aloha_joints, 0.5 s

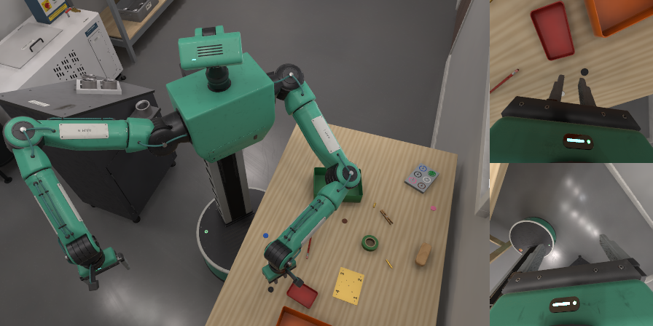R joints 20 119 -47 118 105 -57 7, 338 -591 248, 0 0 -100, 0 -100 0, 110. L joints 62 5 -80 79 61 -91 74, 568 -77 85, 0 1 -100, 6 -100 -1, 29. Torso joints 762. Base. Camera 995 -298 1433, -56 21 -80, 45 89 -9
[1.084, 0.093, -1.397, 1.372, 1.069, -1.589, 1.292, 0.26, 0.347, 2.073, -0.826, 2.062, 1.837, -0.994, 0.122, 1.00, 0.762, 0.000, 0.000, 0.000]

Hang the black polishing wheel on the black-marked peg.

[1.050, -0.016, -1.433, 1.206, 1.023, -1.509, 1.198, 0.26, 0.347, 2.074, -0.826, 2.064, 1.837, -0.994, 0.123, 1.00, 0.762, 0.000, 0.000, 0.000]
